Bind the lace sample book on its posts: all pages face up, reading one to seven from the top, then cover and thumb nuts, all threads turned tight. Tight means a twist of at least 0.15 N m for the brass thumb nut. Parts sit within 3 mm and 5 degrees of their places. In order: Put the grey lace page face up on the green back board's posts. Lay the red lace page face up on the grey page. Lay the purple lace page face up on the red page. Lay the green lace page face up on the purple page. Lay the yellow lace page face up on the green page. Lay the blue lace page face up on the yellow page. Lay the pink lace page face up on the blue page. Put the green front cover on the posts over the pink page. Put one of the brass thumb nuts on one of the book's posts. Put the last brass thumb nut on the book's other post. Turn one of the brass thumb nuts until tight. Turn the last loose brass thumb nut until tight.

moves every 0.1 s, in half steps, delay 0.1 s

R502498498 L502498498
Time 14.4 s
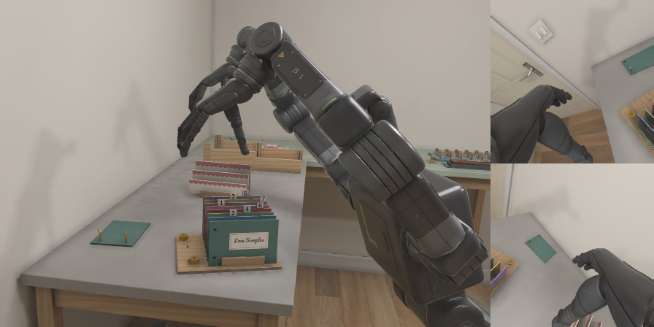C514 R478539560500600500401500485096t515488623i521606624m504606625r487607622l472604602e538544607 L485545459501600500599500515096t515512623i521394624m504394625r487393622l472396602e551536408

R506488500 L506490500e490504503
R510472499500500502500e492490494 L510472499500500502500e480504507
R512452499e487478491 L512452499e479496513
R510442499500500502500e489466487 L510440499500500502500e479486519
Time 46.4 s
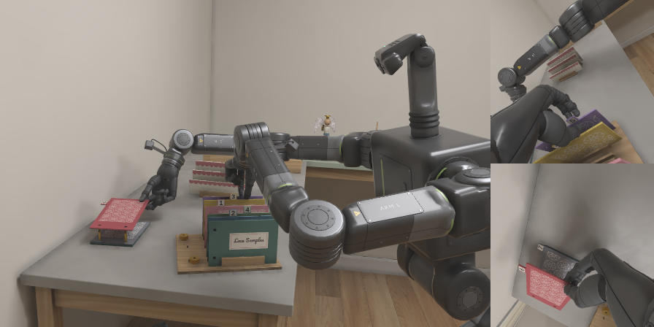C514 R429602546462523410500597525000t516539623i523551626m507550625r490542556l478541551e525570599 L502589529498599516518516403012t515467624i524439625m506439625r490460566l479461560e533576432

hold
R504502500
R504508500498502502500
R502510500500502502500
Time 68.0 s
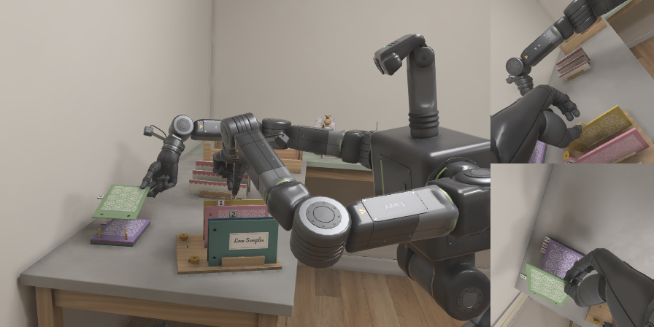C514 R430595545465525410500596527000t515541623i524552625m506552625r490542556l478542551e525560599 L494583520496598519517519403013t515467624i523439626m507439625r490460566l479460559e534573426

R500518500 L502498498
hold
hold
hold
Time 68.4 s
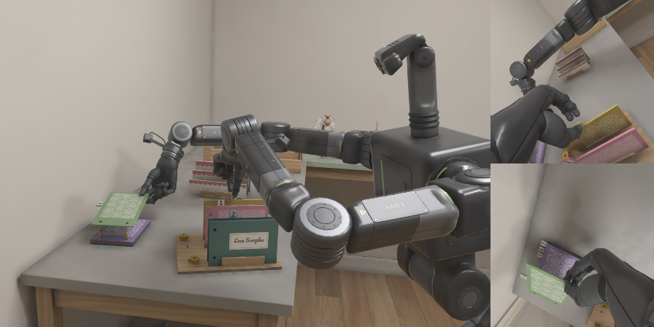C514 R429598546464525410500596527000t515541623i524552625m506552625r490542556l478542551e525561599 L494583520496598519517520403013t515467624i523439626m507439625r490460566l479460559e534573426

R504496500
hold
R504498500
R502506500496500500500 L502504498
R502514500492502500500 L502512498
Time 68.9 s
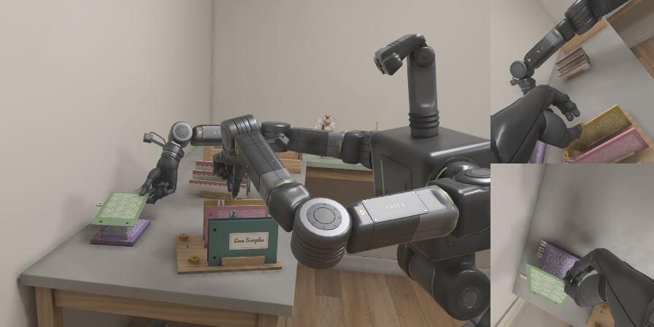C514 R430598546464525410500596527000t515541623i524552625m506552625r490542556l478542551e525562599 L494583520496598519517520403013t515467624i523439626m507439625r490460566l479460559e534573426

R502520500490502501500t506540475i494477487r500501500 L502520498500500498500
R504520500490502501500 L502520500
R504516500 L502520500
R504510498 L502516498
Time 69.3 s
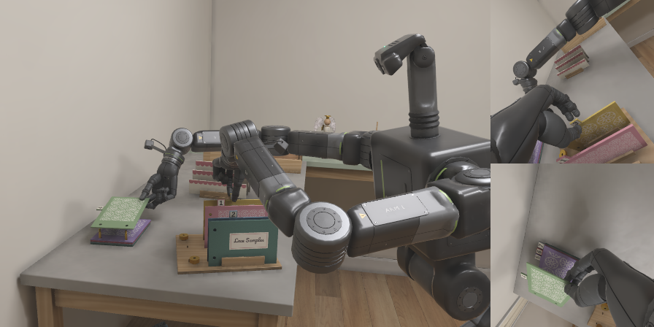C514 R430602546463519409501598520000t515541623i523552625m506552625r490543556l478542551e526566600 L494587520497598519518519403013t515467624i523439626m507439625r490460566l479460559e535576426

R502506496
R502508496 L504500498
R502508496504500500500
R502504496508500500500
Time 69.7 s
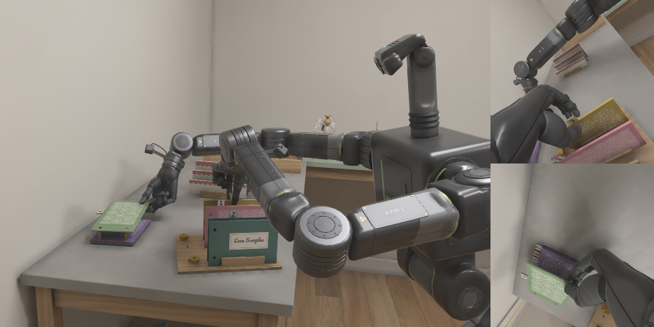C514 R429605546463519409501598520000t515541623i523552625m506552625r490543556l478542551e525567600 L494589520497598519517519403013t515467624i523439626m507439625r490460566l479460559e535576426

R502500496508500500500 L502498498
R504498498506500500500
R504498498
hold
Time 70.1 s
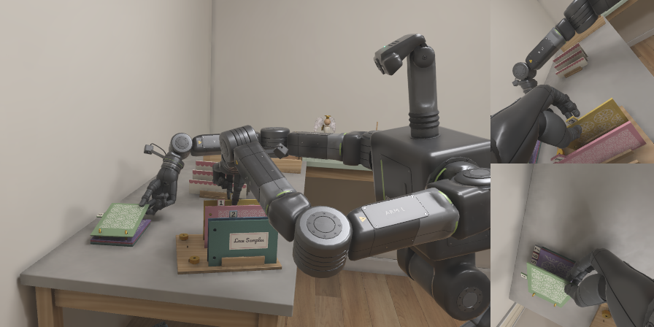C514 R430606545463524410501597525000t515541623i523552625m506552625r490543556l478542551e525566599 L494589520497598519517519403013t515467624i523439626m507439625r490460566l479460559e535576426

hold
R502496498502500500500t502522490i498488494m499490494 Lt500496500i500506500m500505500
R502496498504500500500t499500500i500499500m500499500
R502496498508500498500t500499500i500501500m500501500 Li500506499m500505500
R502496496512500495500t500499500i499502500m501502500 Lt500496500i500506499m500505500
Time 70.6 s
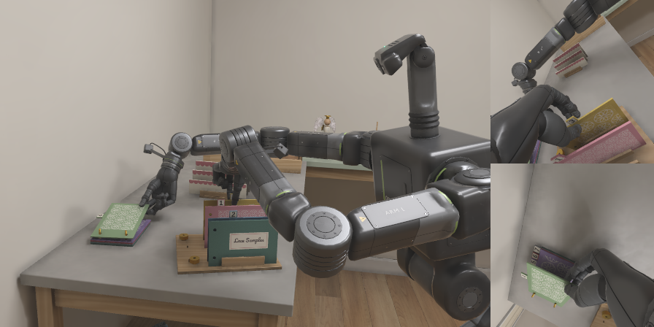C514 R429606545463526411502596527000t515539624i523553625m505553625r490543556l478542551e524565598 L494589520497598519517519403006t515464624i524444626m507443625r490460566l479460559e535576426

R502496494518500493500t500499499i499502499m500502499 Li500505500m500505500
R502496492524500491500t500498500i500503500m500502500 Lt500496500m500505500
R502496496525500489500t500491500i500509500m500510500r500498503l501498502 Lt501492497i499503498m499503498
R504494500526500491500t500488501i501512501m501513501r500497504l500499503 Lt503475489i497511494m498511493r500499498l500500498
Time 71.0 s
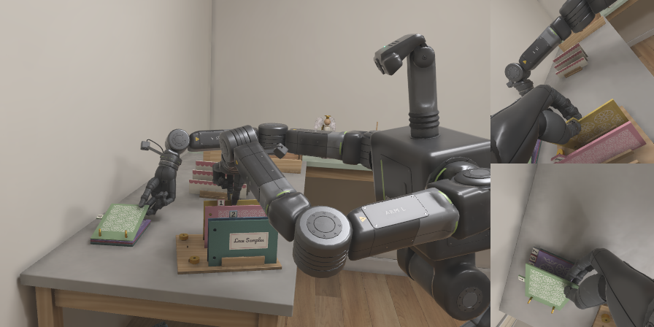C514 R429606545465540415507591540004t515537624i523556625m506556625r490543556l478542551e521561593 L494589520497598519517519403000t515463625i524448626m507448626r490460566l479460559e535576426

R507496510520500493500i501510500r500498506l501498506 Lt506461477i495518489m498518488r500500497
R511494517514500493500 L502496500t507460474i494521488m498520486l501500497
R516486527508500496500l500500502 L502492500t507460475i494522489m499521487r500500497
R516472529504500500500r500500502l500500502 L502486500r500500497l501499498
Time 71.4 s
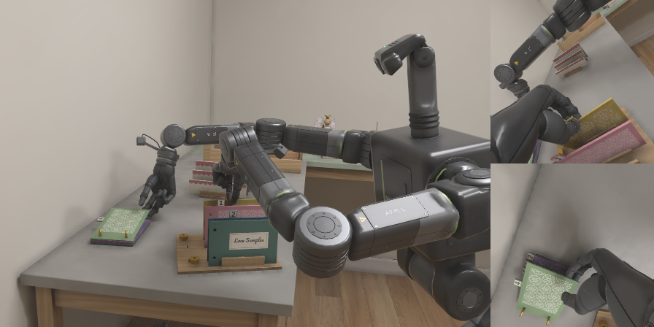C514 R430606548468552421512585551027t515526624i524567625m506568626r490540562l479539557e521557592 L494589520497598519517519403000t515459623i524448625m506448625r490460563l479460557e535576426

R517452525502500502500r500500502 L504466498i494522488l500500498
R517430517500498506500 L504442498r500500497l500500498e492460506
R527410509503492516500r500500502l501500501 L504412498
R540404504506486528500r500500502l501500501 L502394498r500499497l500499498
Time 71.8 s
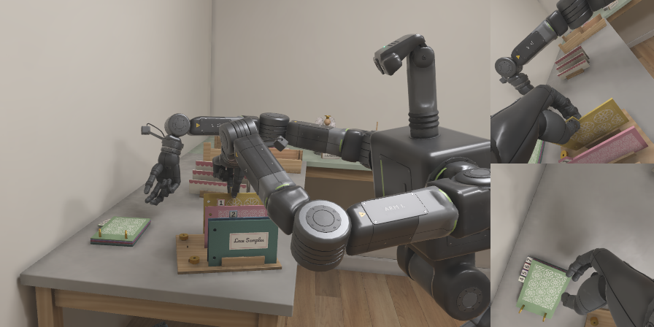C514 R433595553467552421509585552028t515525624i524568625m506568626r490540564l478539558e525552599 L494581520497598519518519403000t515459623i523448625m507448625r490460560l479460555e534569427

R556406501510478543500e565468583 L500390498502498498500
R568414500513474555500 L498394496504492496500
R580418498514470563500 L488406493508480492500t506461476r500499498l500499498
R588416495514464569500 L473414485515464487500
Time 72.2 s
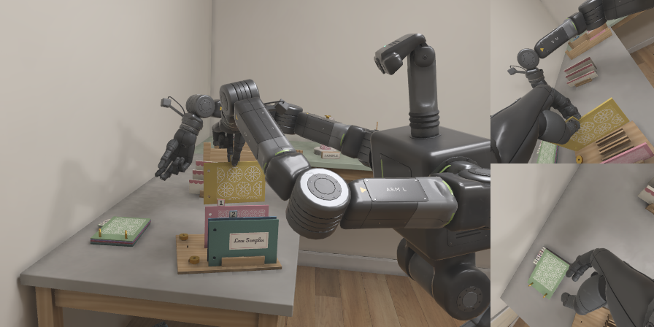C514 R445577554463546420473577557028t515525624i524568625m506568626r490540566l479539559e541548617 L493559520498598521522521405000t515459623i523448625m507448625r490459558l478459553e533556431

R590416495516462571500 L457430480523448481500
R590416495516464571500 L449442475529434474500r499499499e507476476
R588414495514464571500 L444448473530428472500e509478473
R588414497514464571500 L445450475530426472500e509476479
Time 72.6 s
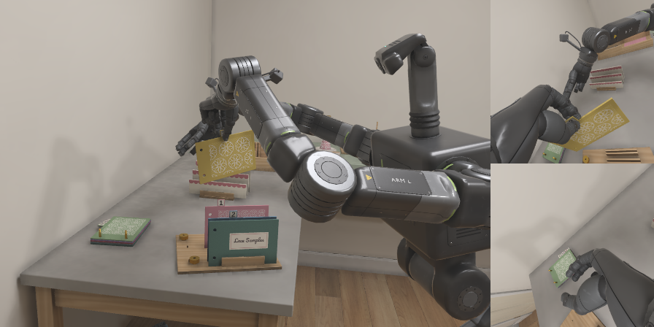C514 R463559553463536415426545551028t515525624i524568625m506568626r490540566l479539559e560553631 L484545516502593537560528425000t515459623i523448625m507448625r490458556l478458551e534551426

R582420497514466567500 L449452479530430472500e509474485
R574428498513470561500 L453458481529436474500
R556446497511476547500 L465466482523450481500
R538462498506484532500 L477476487515466487500
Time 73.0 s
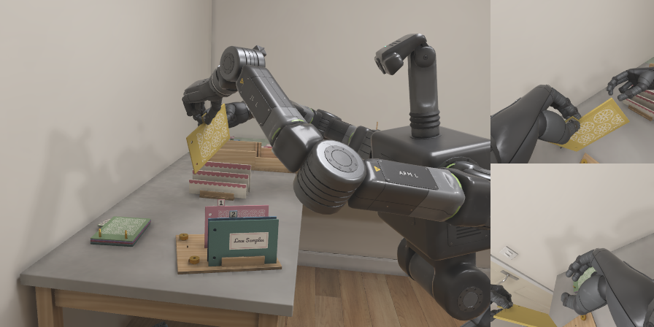C514 R479543553468528410406500534028t515525624i524568625m506568626r490540566l479539559e574558637 L473536513496584555591525468000t515459623i523448625m507448625r489458556l478458551e536546425

R520480497503492516500 L490488493508482494500
hold
hold
hold
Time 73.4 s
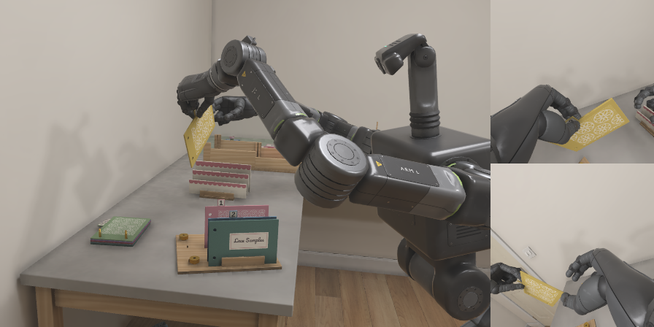C514 R482540553470527409405490529028t515525624i524568625m506568626r490540566l479539559e576558638 L470534512493581558595522480000t515459623i523448625m507448625r489458556l478458551e536545425

hold
hold
L504496498
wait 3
R501500488t500505500i500496500m500495500
R499504474498500498500m500494500
R496508460498502496500t500505500i500496500m500494500
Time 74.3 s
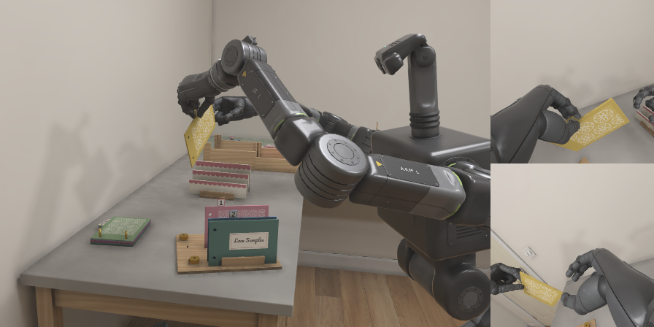C514 R482540552470527409405490529024t515527625i524566625m506566626r490540566l479539559e575558637 L471534512493581558595523480000t515459623i523448625m507448625r489458556l478458551e536545425

R493510452t500505500i500496500m500494500
R491510452t500505500i500496500m500494500
R490510459t500505500i500496500m500494500
R492506472t500505500i500495500m500494499
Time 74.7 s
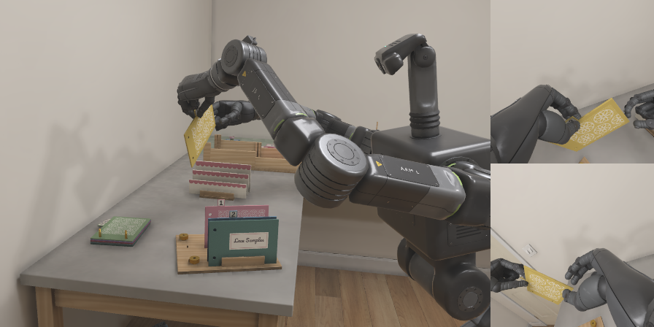C514 R480543543469526409405492530011t515533625i524561625m506558626r490540566l479539559e567556635 L471534512493581558595523480000t515459623i523448625m507448625r489458556l478458551e536545425

R497502484t500505500i500496500m500494499
Rt500505500i500495500m500494500
Rt500505500i500495500m500496500
Rt500500499i500495500m500501500
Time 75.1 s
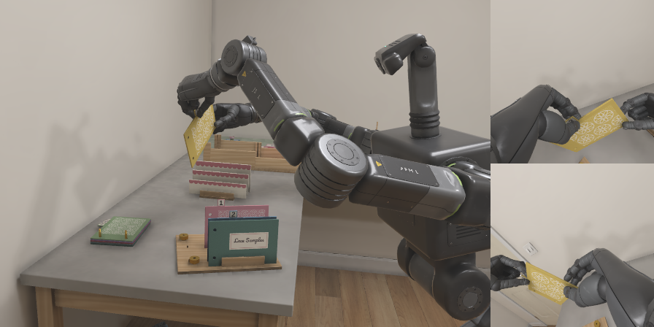C514 R479544540469526409405492530002t515538625i524556625m507553626r490540566l479539559e566556634 L471534512493581558595523480000t515459623i523448625m507448625r489458556l478458551e536545425

Rt500504499i500498500m500497499
Rt502520492i498493496m499489494r500500499l500500499 Lr500499500
Rt505536482i496486492m498481489r500500497l500500497
Rt507546472i495480489m497477485 Lt505462477
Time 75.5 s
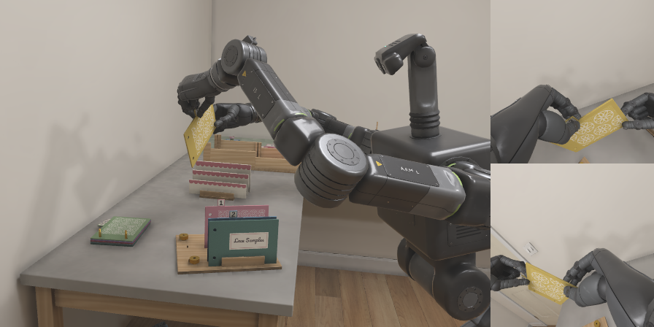C514 R479544540469526409405492530000t515539624i524553625m508552626r490540566l479539559e566556634 L471534512493581558595523480000t515459623i523448625m507448625r490458556l478458551e536545425

Rt507544472r500500497
Rt507543473r500500497l501501498
Rm498476485l501501498
Rm498476484r500500497l501501498
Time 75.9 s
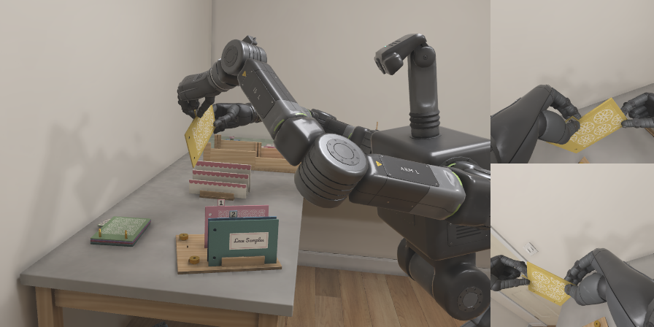C514 R479544540469526409405492530000t514541624i523553625m506552626r490540561l479540555e566556634 L471534512493581558595522480000t515459623i523448625m507448625r490457556l478458551e536545425

Rr500500497l500500498 Lt502479491i497512495m499511494
Lt499500500i500501500m500501500
Rr500501497l500500498 Lt500501500i500499500m500499500
Lt500501500i500499500m499498500
Lt500501499i500498499m500498499
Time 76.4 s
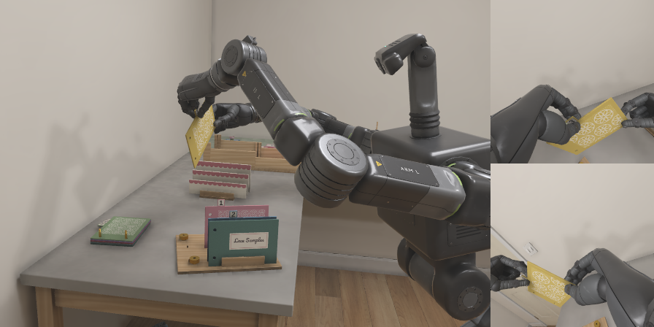C514 R479544540469526409405492530000t514541624i523553625m506552626r490541558l479540553e566556634 L471534512493581558595522480001t515462624i523446626m507447626r490457556l478458551e536545425

Rr500501499l500501499 Lt500502499i500498499m500497499
Lt500505500i500493500m499493500r500501502l501502502
Lt500505501r500502506l501502503
Rr499501499 Lt500503501i500496500r500501505l501502506
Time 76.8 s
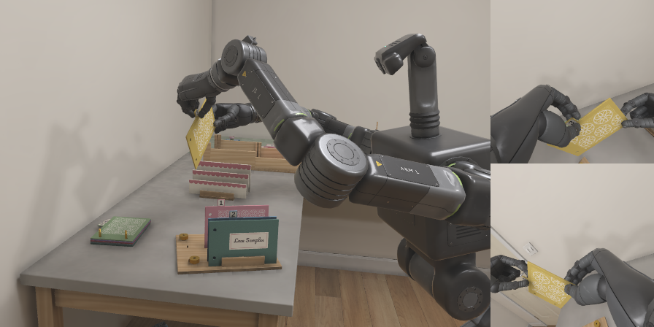C514 R479544540469526409405492530000t515541624i523553625m506552626r490542557l478541551e566556634 L471534512493581558595523480008t515465623i523442625m507442625r490458557l478459552e536545425

Li500499500m500499500r500501503l500500504
R502498498 L502494496r500500502l500500502
R504502502 L502486492r500500502l500500502
R502510506500500498500 L501478486r500499503
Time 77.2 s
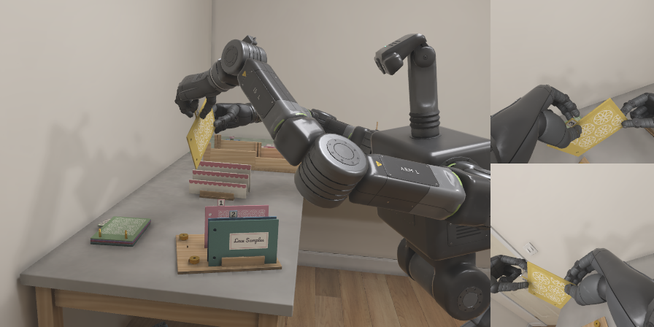C514 R479544540469526409405492530000t515541624i523553625m506552626r489542556l478542551e566556634 L470533512493581558595523480013t515467624i523439625m506439625r490459562l478460557e536544425

R501518510 L501474482r500500502
R491530511495504488500 L507486476496508502500r500500502l501500502
R475540511491508474500 L517510473492520508500
R454550509484514459500e469490488 L528542466487534515500r500501501
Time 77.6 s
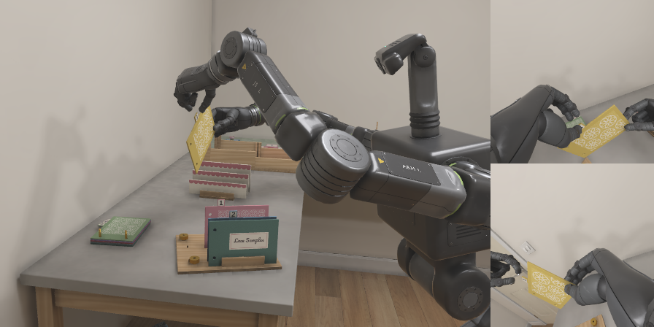C514 R477549543469526409405498532000t515541624i523553625m506552626r489542556l478542551e566557634 L471530508495582557594523476013t515467624i523439625m506439625r490459565l479461559e536544423

R432560506479518445500e451482479 L542574460479550521500r500501501
R420564502474522433500 L552594455473562526500
R414566503472524427500 L558604455472568528500
R414566505472524427500 L560604455472568530500
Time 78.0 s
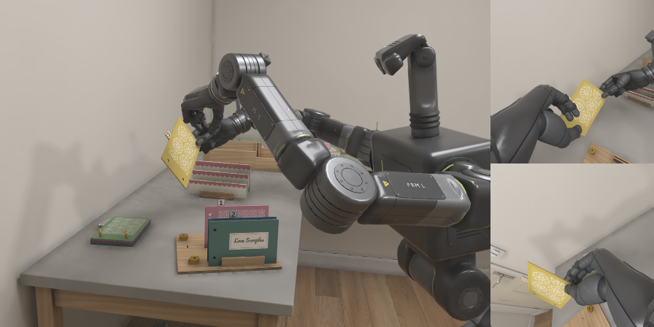C514 R462562544468525409418542540000t515541624i523553625m506552626r489542556l478542551e554553628 L480547500500589545574530440013t515467624i523439625m506439625r490460566l479461560e538558413

R414566505472524427500 L564608454472570528500
R414568505472524425500 L558604459473564526500e520554471
R412566503472524425500t506542474r500501500 L548594465477554521500
R420566502474522433500 L535580474483538515500
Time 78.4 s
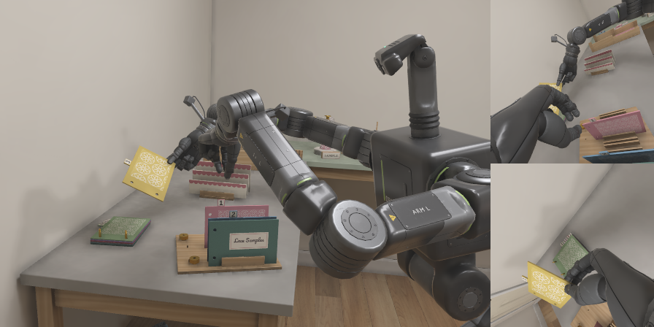C514 R444577545466524409460584538000t515541624i523553625m506552626r489542556l478542551e537552615 L491569490498596527533526409013t515467624i523439625m506439625r490460566l479461560e543570406

R434568502479518445500 L521568485490522507500
R452564503484514459500 L510548493496510502500
R470558504491510474500 L506530498
R486546503495506488500 L504514498
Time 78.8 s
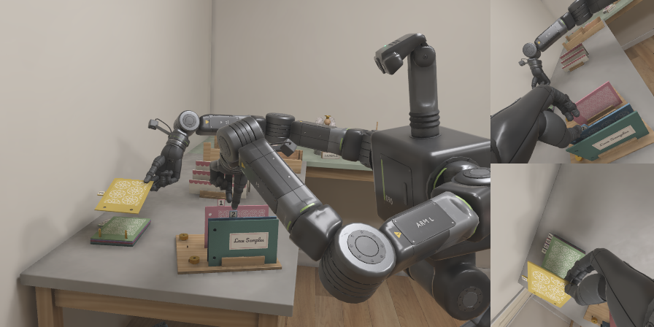C514 R431591545465525410498596527000t514541624i523553625m506552626r490543556l478542551e525558600 L495582488497598521518521404013t515467624i523439625m506439625r490460566l479461560e545577404

R498530502
R502516500
R502506500
hold
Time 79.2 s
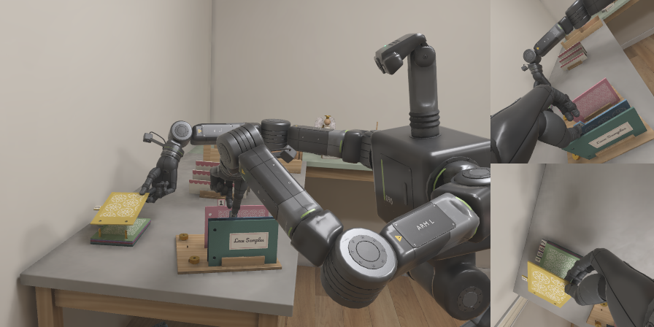C514 R430598545464525410501597526000t514541624i523553625m506552626r490543556l478542551e525560599 L495583488497598521518521404013t515467624i523439625m506439625r490460566l479461560e545577404

hold
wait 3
R502494500
L500498498
hold
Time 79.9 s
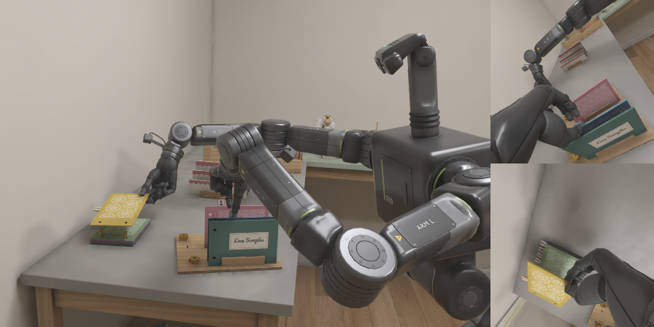C514 R429597546464525410501596526000t514541624i523553625m506552626r490543556l478542551e525560599 L495583488497598521518521404013t515467624i523439625m506439625r490460566l479461560e545577404

hold
hold
R504506498498500502500 L504504500500500502500
R504514500496500504500 L504512500
R504522502494500506500 L504520498
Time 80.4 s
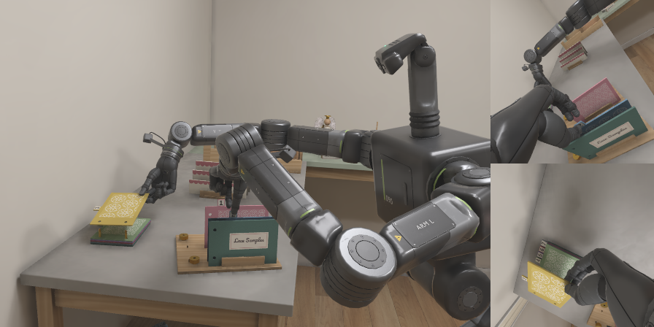C514 R430598546464524410500597525000t514541624i523553625m506552626r490543556l478542551e525561600 L495584488496598521518521404013t515467624i523439625m506439625r490460566l479461560e545578404

R502522502492500506500 L502522498
R502518500t505542474 L502520498500502500500
R504510498498500502500 L502516498
R502506498
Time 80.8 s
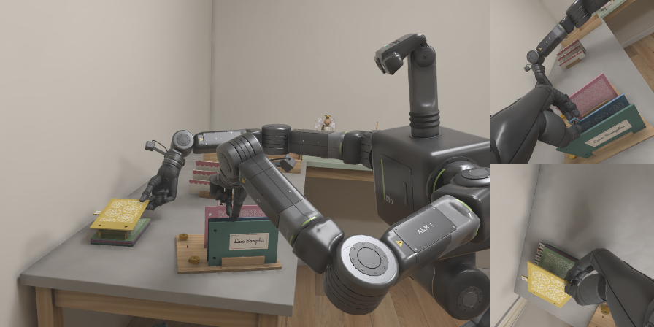C514 R429603546463519409497598522000t514541624i523553625m506552626r490543556l478542551e526564601 L495588488496598521517521404013t515467624i523439625m506439625r490460566l479461560e546581404

R504508498502500502500
R502508496506500500500 L502500498
R502504496508500500500 Lt500502501
R502500496508500500500
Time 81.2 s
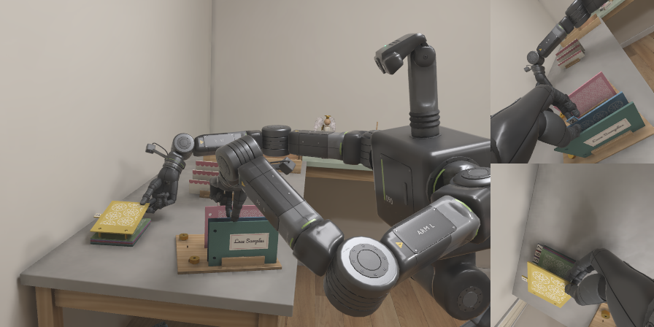C514 R429605546463521409497597524000t514541624i523553625m506552626r490543556l478542551e526565600 L495589488496598521517521404011t515465624i523439625m506439625r490460566l479461560e546581404

R504498496
Lt501503501
R502496498502500500500 Lt501504501
hold
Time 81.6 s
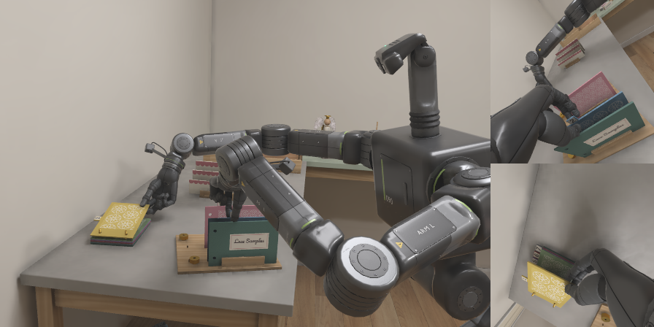C514 R430605546463524410497596527000t514541624i523553625m506552626r490543556l478542551e526564600 L495589488496598521517521404011t515465624i523439625m506439625r490460566l479461560e546581404

hold
Lt500504501
Rt502523490i498490496m499487493 Lt500497500i500504500m500505500
R502496498502500500500t499500500i500499500m500499500 Lt500496500
R502496496506500498500t500499500i500501500m500501500 Lt500496500i500505500m500505500
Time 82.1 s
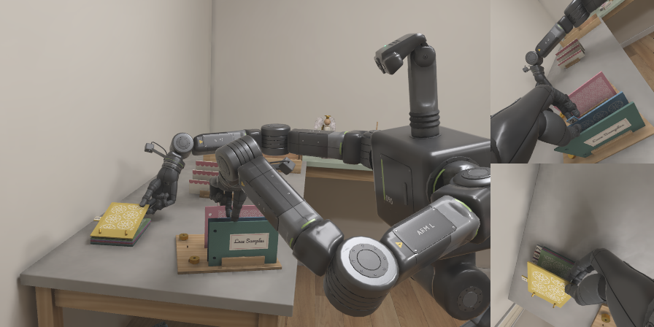C514 R429605546463525410497596528000t514541624i523553625m506552626r490543556l478542551e525564600 L495589488496598521517521404008t515465624i523441625m506442625r490460566l479461560e546581404

R502496494512500495500t500499500i500501500m500502500 Lt500496500i500505500m500505500
R502496494518500493500t500499499i500502499m500502499 Lt500496500i500505500m500505500
R502494492524500491500t500498499i500503499m500503499 Lt500496500i500505500m499500500
R502492494526500491500t500491499i500510500m500509499r500498503l500499501 Lt501491497i499504498m499504497l500500499
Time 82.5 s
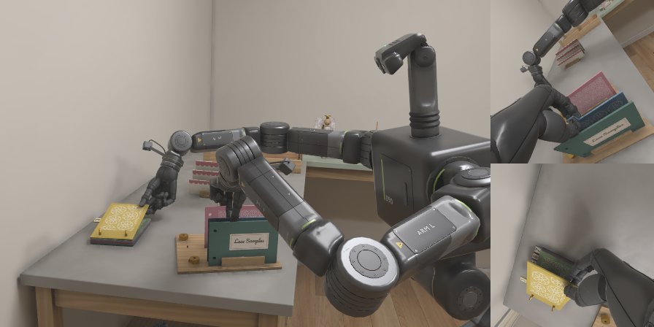C514 R429606545465535413501593537002t514538624i523555625m506555626r490543556l478542551e523560596 L495589488496598521517521404000t515461625i524446626m507446626r490460566l479461560e546581404

R502494500526500491500t500487500i500515501m500513500r500497504l501497503 Lt503474488i497512494m499512493r500500498l500500498
R507496512524500491500t501489500r500498507l501498505 Lt506461476i495520489m499520488r500500497l500500497
R513494521516500493500i501506500 Lt506459473i495522488m498522486
R516484529508500498500t501499500i501499500r500500504l500500502 L504494500i495523488m497522486r500500497l501499497
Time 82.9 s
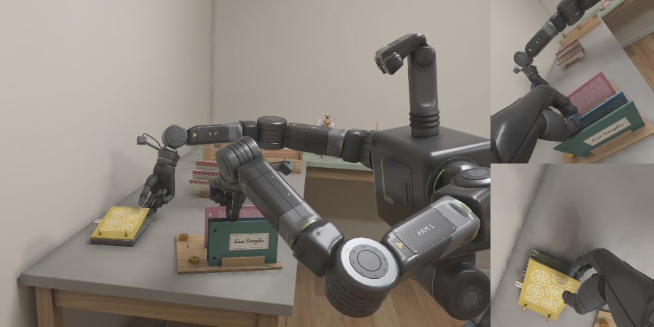C514 R430606546468551420507585552027t515526624i523570625m506567625r490540562l479539555e521556592 L495589487496598521517521404000t515458624i524446625m506446625r490460564l479461557e546581404

R516466531l500500502 L504490500t506461474r500500497
R517442525502498502500t500500501r500500502e513470519 L502476500l501499498
R521418515502496508500r500500502e522458527 L502454498t506461475r500500497l500500498
R535402508505490522500l501500502e535456550 L502428498
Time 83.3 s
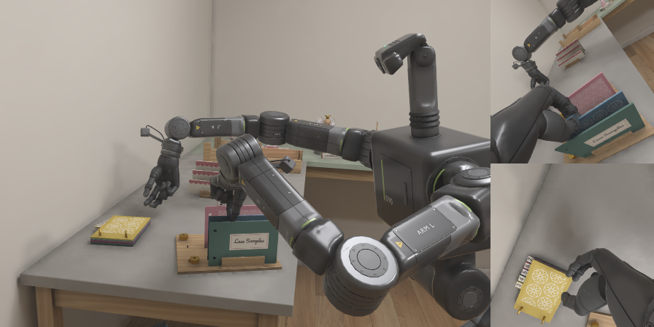C514 R433598552468553422506584554027t515526624i524568625m506568625r490540565l478539558e525550597 L495586488496598521517521404000t515457623i523446625m507446625r490460561l479460555e545579404

R552398503508482538500e558462577 L504404498r500499497l500500498
R568404502511474551500 L502392502500498500500
R582408499512468563500l500500501 L498390504502494498500r500499498l500499498e481430519
R592410497514464571500 L490398509506486496500e485438521
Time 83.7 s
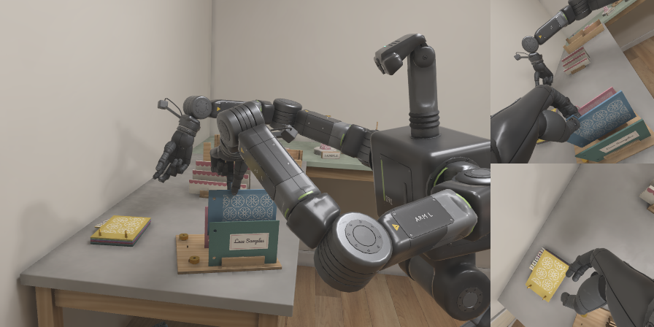C514 R443578554464548420474577558027t515525625i524568625m506568625r490540566l479539559e540545616 L495567488496598521518522404000t515458623i523446625m507446625r490459558l479460553e541566407

R598410495514462577500 L477410515513472489500e489448521
R598410493514460577500 L463428526519456483500r500499499l500499499
R598408495516460577500 L450442535527440474500
R594412495516462573500 L442454541530432472500
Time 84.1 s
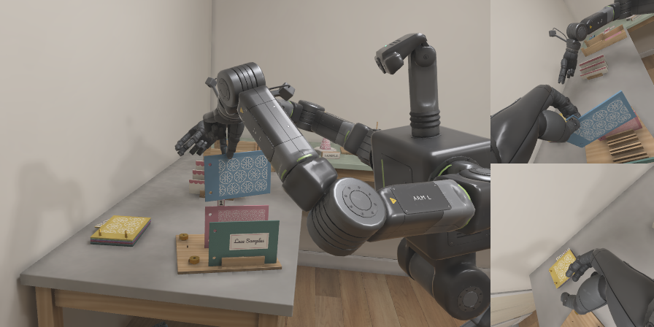C514 R463559553463536414425543550027t515525625i524568625m506568625r490540566l479539560e561551632 L489550493500595530542528414000t515458623i523446625m507446625r490459556l478458551e539557412

R586418495514466569500 L438458544532428470500r499498499
R574428496511470559500 L440458545532428470500
R554448499508478544500 L446460543531432474500
R532466498505486526500 L456466535525442479500e494466528
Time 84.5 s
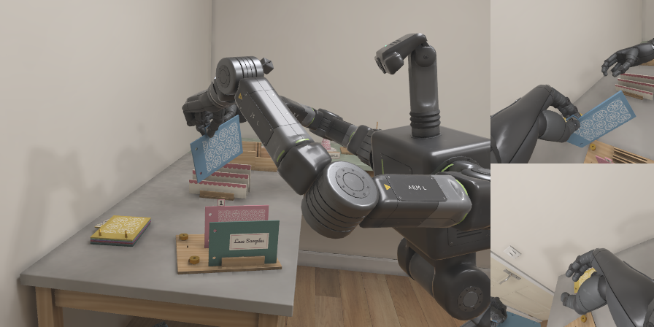C514 R479543553468528409405498533027t515525625i524568625m506568625r490540566l479539560e575557637 L476541503499586551583529453000t515458623i523446625m507446625r490457556l478458551e537551417

R516484497 L469476524519458485500e495472522
R506494496500498504500 L483486513512474491500
L494492504506488496500
hold
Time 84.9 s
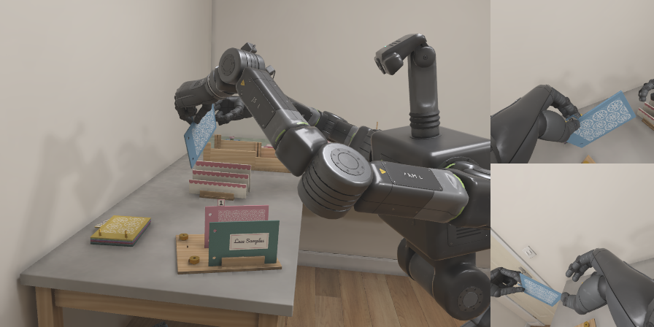C514 R482540553470527409405489528027t515525625i524568625m506568625r490540566l479539560e576558638 L469537508492580559595524480000t515458623i523446625m507446625r490457555l478458551e536547421

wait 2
L502498498
hold
R502500498
hold
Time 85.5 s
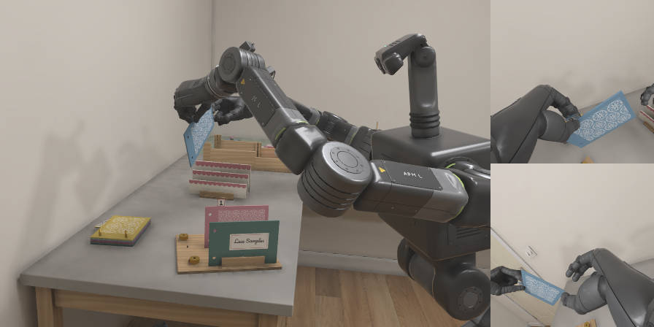C514 R482540553470527409405489528027t515525625i524568625m506568625r490540566l479539560e576558638 L469536508492580559595524481000t515458623i523446625m507446625r490457555l478458551e537547421

R502498498
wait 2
R499500488500500498500t500503500i500499500m500498500
R495502474498500498500t500506500i500495500m500495500
R490506463498500498500m500495500
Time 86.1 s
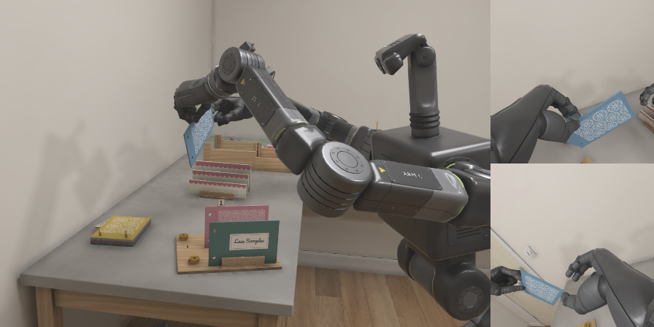C514 R482540552470527408405490528026t515527625i524567625m506567625r490540566l479539560e574557637 L469536508492580559595524481000t515458623i523446625m507446625r490457555l478458551e537547421

R487508455500500498500t500506500i500495500m500495500
R489510455500500498500t500505500i500495500m500495500
R492510458t500505500i500495500m500495500
R494506472t500505500i500495500m500495500
